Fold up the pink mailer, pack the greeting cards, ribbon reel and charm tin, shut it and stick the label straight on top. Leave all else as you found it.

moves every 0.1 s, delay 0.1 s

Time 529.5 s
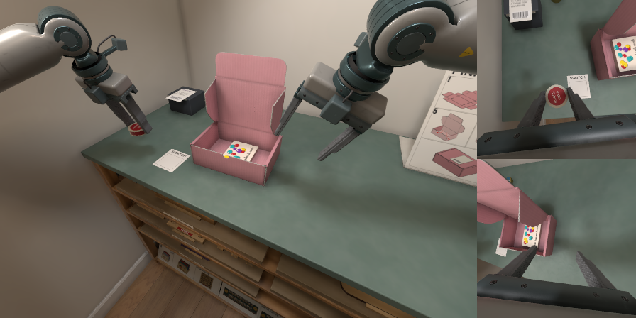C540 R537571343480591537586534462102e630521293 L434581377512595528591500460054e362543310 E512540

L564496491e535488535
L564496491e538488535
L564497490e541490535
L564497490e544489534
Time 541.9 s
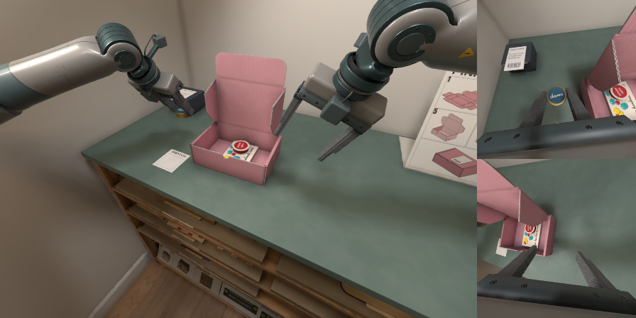C541 R536571343480591537586534462102e630522293 L455579395523580555592500460049e368545317 E512540

L524498450
L541499459
L552499467e530490527
L557499471e538488532
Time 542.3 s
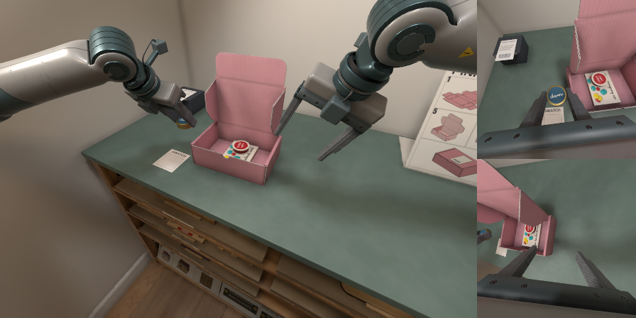C540 R537571343480591537586534462102e630522293 L466579380523581554592500460049e372543320 E512540

L558500473e544486533
L558501473e549490534
L558504474e552492533
L558507476e556495532
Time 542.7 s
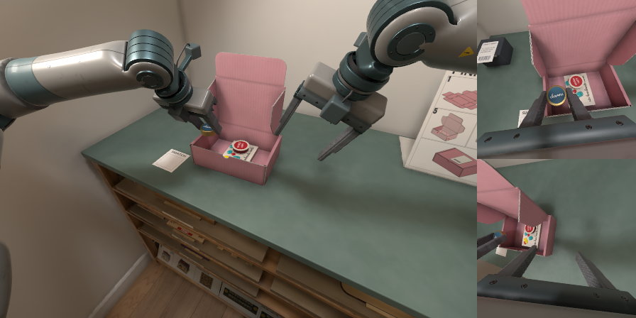C540 R536571343480591537586534462102e630521293 L486579372523581554592500460049e387539332 E512540

L548508481e546497525
L529505487
hold
hold
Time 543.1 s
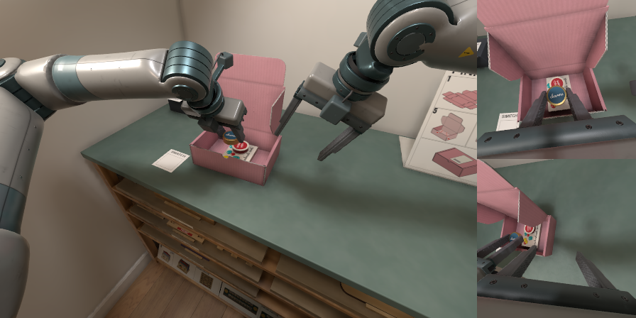C541 R536571343480591537586534462102e630521293 L498582367523581554592500460049e398538338 E512540

L500499499
hold
hold
hold
